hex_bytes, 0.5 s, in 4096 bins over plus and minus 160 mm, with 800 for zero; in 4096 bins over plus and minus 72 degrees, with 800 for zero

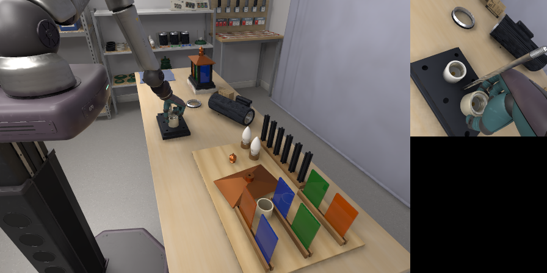R -142 514 892, -11 99 -9, 72 14 68, 28, tips 15 16 124, 15 74 125, 6 45 63, -10 42 56, -22 41 51. Base. Camera 578, 0 56 83, 100 -1 0

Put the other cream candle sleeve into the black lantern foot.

8008008008008008009EB7FD7918067FC8978088007EC8748067FA82C7F77EE83A800800800
